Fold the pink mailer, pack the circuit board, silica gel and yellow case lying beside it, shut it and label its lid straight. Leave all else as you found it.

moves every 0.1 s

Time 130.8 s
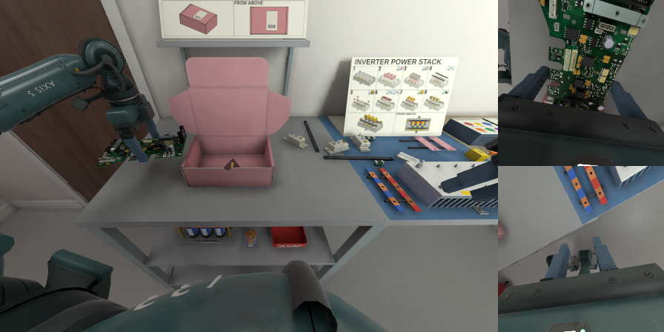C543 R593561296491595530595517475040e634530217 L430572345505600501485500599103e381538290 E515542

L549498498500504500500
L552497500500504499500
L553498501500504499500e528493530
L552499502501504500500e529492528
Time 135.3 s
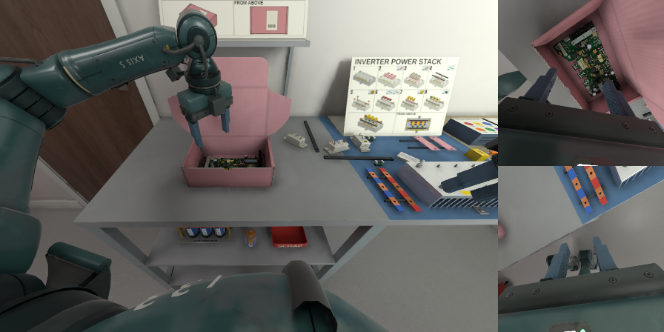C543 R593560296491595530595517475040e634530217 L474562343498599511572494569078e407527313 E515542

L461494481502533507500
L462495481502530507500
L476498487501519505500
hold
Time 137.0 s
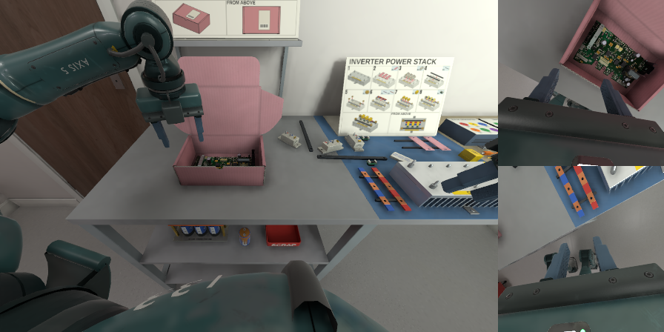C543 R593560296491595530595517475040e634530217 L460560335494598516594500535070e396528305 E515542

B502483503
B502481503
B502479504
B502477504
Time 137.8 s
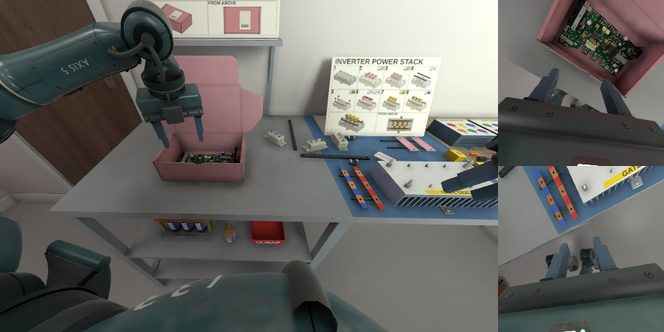C543 R593560296491595530595517475040e634530217 L460560335494598516594500535070e396528305 E515542

B503471505
B503470505
B503468505
B503467505
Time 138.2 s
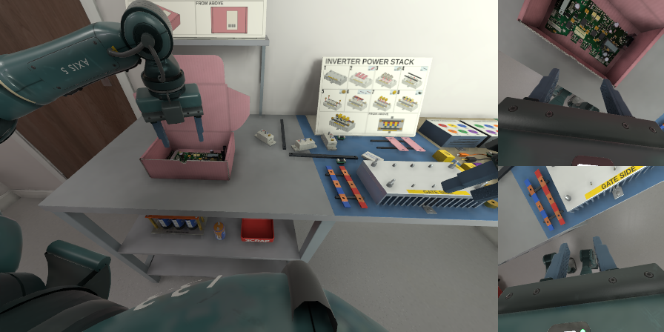C543 R593560296491595530595517475040e634530217 L460560335494598516594500535070e396528305 E515542

B503466506
B503465506
B503464506
B503464506
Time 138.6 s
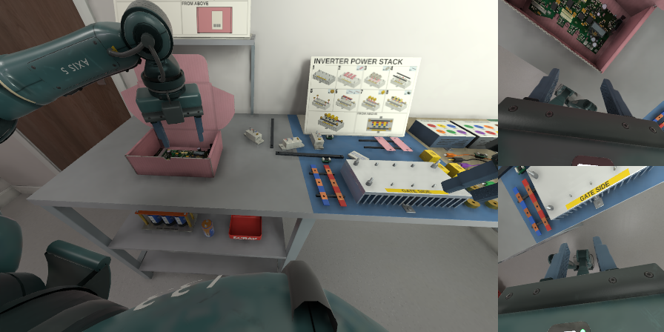C543 R593560296491595530595517475040e634530217 L460560335494598516594500535070e395528305 E515542

B504462507
B504461507
B504461506
B503461506
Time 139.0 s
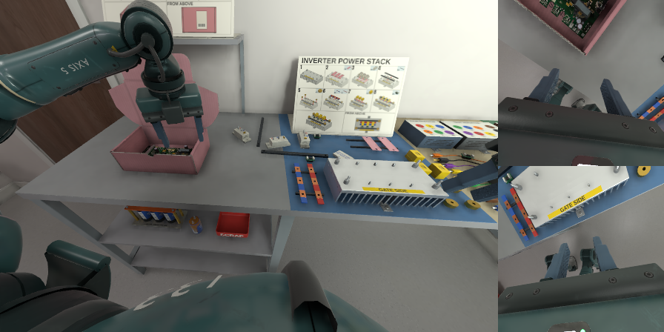C543 R593560296491595530595517475040e634530217 L460560335494598516594500535070e395528305 E515542

B504460507
B504459507
B504459507
B503459507
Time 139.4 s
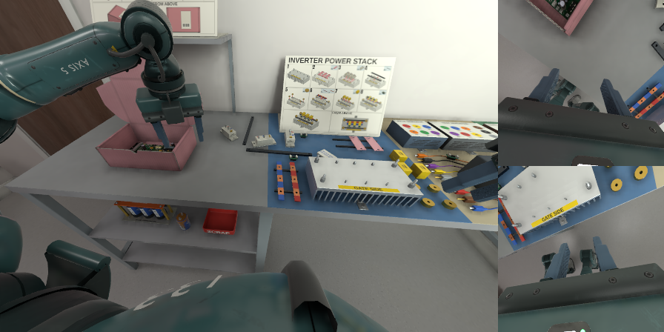C543 R593560296491595530595517475040e634530217 L460560335494598516594500535070e395528305 E515542

B504459507
B504459507
B504459507
B504458507
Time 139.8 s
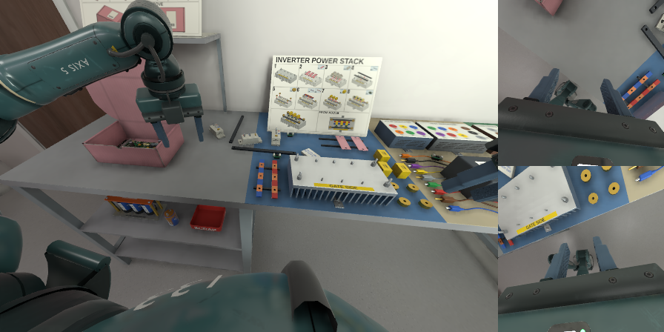C543 R593560296491595530595517475040e636530217 L460560335494598516594500535070e397528304 E515542

B504458507
B504458507
B504459507
B504460507
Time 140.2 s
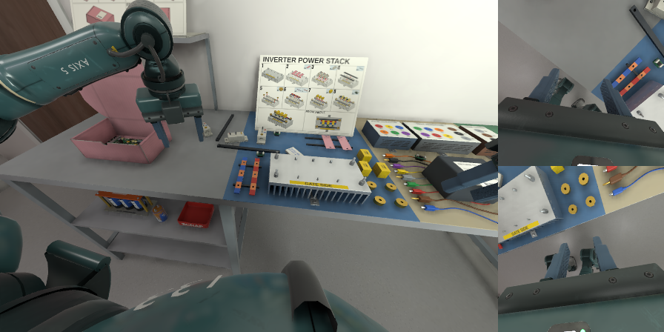C543 R593560296491595530595517475040e634530217 L460560335494598516594500535070e395528305 E515542

B503460507
B503460506
B504460506
B504461507
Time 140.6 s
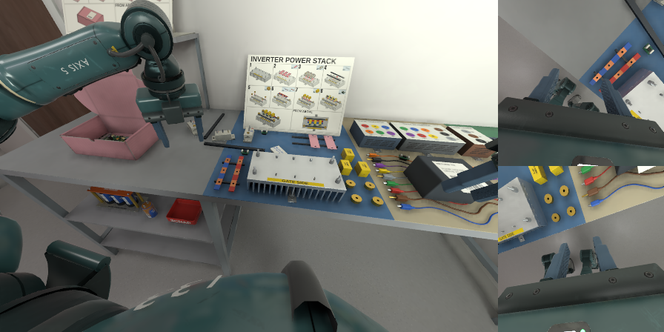C543 R593560296491595530595517475040e634530217 L460560335494598517594500535070e395528305 E515542

B504461507
B503462506
B503463506
B503464506
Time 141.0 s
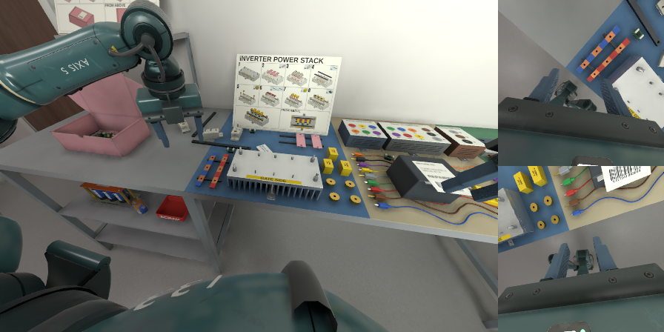C543 R593560296491595530595517475040e634530217 L460560335494598516594500535070e395528305 E515542

B503465506
B503466506
B503467506
B503469505
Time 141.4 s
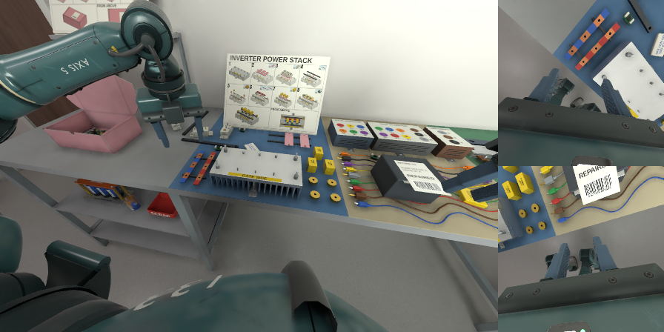C543 R593560296491595530595517475040e634530217 L460560335494598516594500535070e395528305 E515542

B503470505
B503471505
B503472505
B503473504
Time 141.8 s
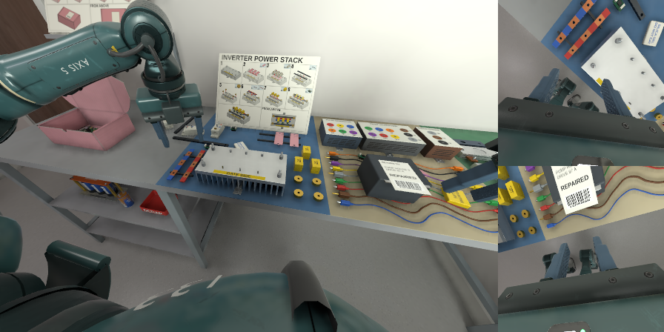C543 R593560296491595530595517475040e635530217 L460560335494598516594500535070e397528304 E515542

B502475504
B502476504
B502477504
B502479504
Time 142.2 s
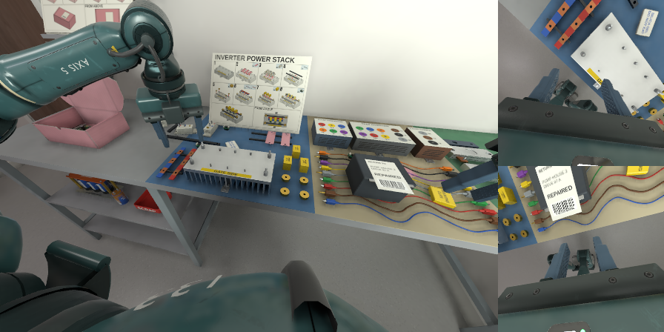C543 R593560296491595530595517475040e635530217 L460560335494598516594500535070e397528304 E515542

B502481503
B501482503
B501484503
B501485503
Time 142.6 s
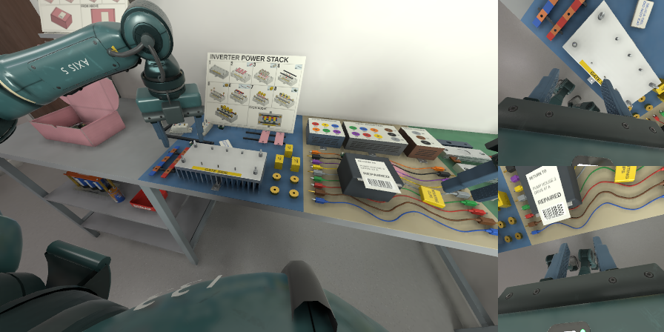C543 R593560296491595530595517475040e634530217 L460560335494598516594500535070e395528305 E515542

B501487502
B501489501
B501491501
B501492501
